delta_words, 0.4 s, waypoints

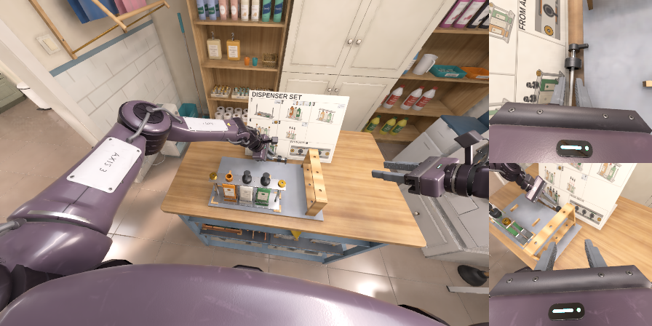R 393 376 269, -41 65 64, 85 1 53, 50. L 126 598 510, 57 79 22, -21 39 -90, 17. Base. Camera 1512, 0 79 61, 100 0 0

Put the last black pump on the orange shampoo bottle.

R left 1 near 1 L right 4 down 10 away 1 tipaway 0 close 17 B500500500
